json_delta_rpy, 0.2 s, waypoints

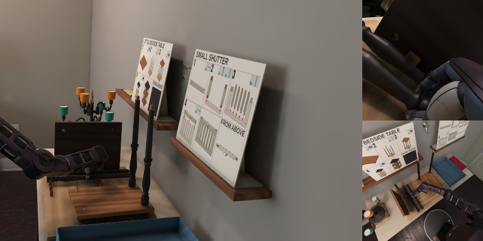R 532 22 41, -1 26 -97, 14 96 26, 20, tips 14 22 104, 18 52 105, 3 57 105, -11 53 102, -23 52 92. Base. Camera 66 -1574 707, 48 85 -23, 88 -47 9

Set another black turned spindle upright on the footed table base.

{"arm": {"position": {"x": -0.1, "y": -0.3, "z": 0.5}, "grip": 0.06, "thumb": {"thumb_x": -1.0, "thumb_y": 20.8, "thumb_z": -7.0}, "index": {"index_x": -0.4, "index_y": -11.4, "index_z": -4.1}, "middle": {"middle_x": 0.1, "middle_y": -6.9, "middle_z": -2.0}, "ring": {"ring_x": 0.9, "ring_y": -5.1, "ring_z": -2.0}, "little": {"little_x": 0.1, "little_y": -0.3, "little_z": 0.0}}, "base": {"forward": 0.0, "left": -0.1, "turn_left": 0.0}}
